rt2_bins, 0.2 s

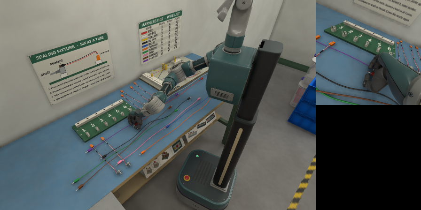R 434 280 797, 9 33 -94, 97 -26 0, 9, tips 17 30 107, 18 63 107, 7 43 74, -10 40 66, -21 39 59. Base. Camera -66 868 1608, 38 -66 -65, -87 -49 -1

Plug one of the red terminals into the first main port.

0 124 116 129 144 125 126 231 128 128 128 128 128 128 128 128 128 128 128 128 128 128 128 128 128 128
